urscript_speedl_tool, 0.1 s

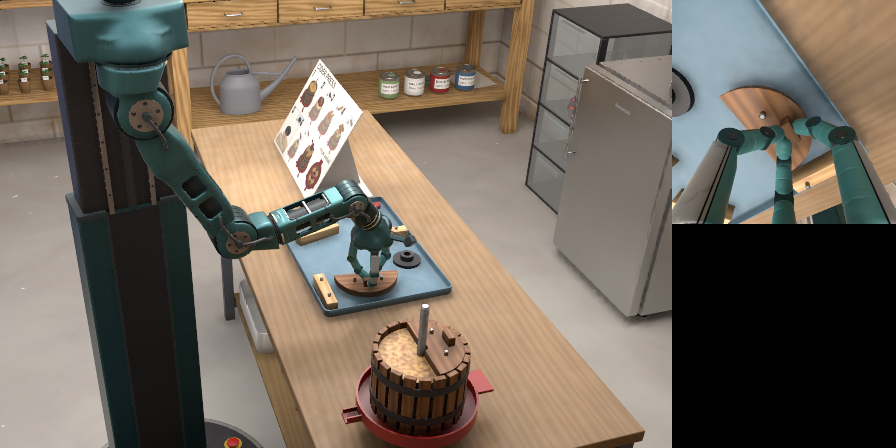R 101 1097 1584, -1 100 0, -78 0 -62, 8, tips 0 -8 148, 18 10 152, -7 4 149. Base. Camera 1143, 1 52 86, 100 -2 0

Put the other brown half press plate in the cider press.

speedl(in_tool([0.031, 0.005, -0.167, 0.08, 0.07, -0.35]), a=5)
rq_move(255)
set_thumb([0.000, 0.000, 0.000])
set_index([0.000, 0.000, 0.000])
set_middle([0.000, 0.000, 0.000])
set_base([0.000, 0.000, 0.00])
